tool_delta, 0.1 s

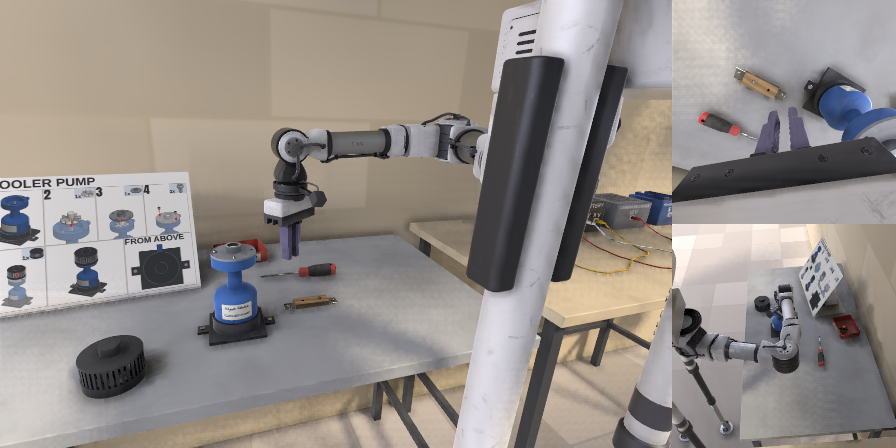R -87 298 726, 0 100 0, -52 0 -85, 14. Base. Camera 441, 1 31 95, 100 -4 0

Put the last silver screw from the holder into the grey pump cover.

R512476534500500444500 B500500500
